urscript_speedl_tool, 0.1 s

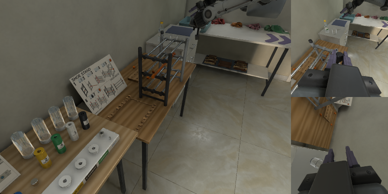R 422 394 1739, -84 50 -20, -48 -87 -15, 40. L 329 341 1194, 11 41 90, 97 17 -19, 23. Base. Camera 862, 0 62 78, 100 0 0

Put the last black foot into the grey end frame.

speedl(in_tool([0.000, 0.000, 0.000, 0.00, 0.00, 0.00]), a=5) # right
rq_move(147) # right
speedl(in_tool([0.063, -0.039, 0.118, 0.08, 0.46, -0.23]), a=5) # left
rq_move(255) # left
set_base([0.000, 0.000, 0.00])
